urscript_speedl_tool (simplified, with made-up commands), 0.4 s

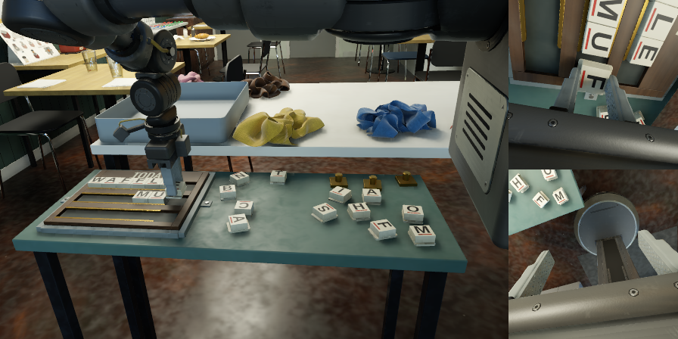R 375 107 533, 0 100 0, 97 0 -25, 110. L -189 378 754, 2 99 12, 14 -12 98, 33. Base. Camera 437, -2 42 91, 100 5 0

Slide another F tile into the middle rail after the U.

right: speedl(in_tool([0.000, 0.000, 0.000, 0.00, 0.00, 0.00]), a=5)
right: rq_move(0)
left: speedl(in_tool([0.002, -0.003, 0.023, 0.00, 0.00, 0.00]), a=5)
left: rq_move(254)
set_base([0.000, 0.000, 0.000])
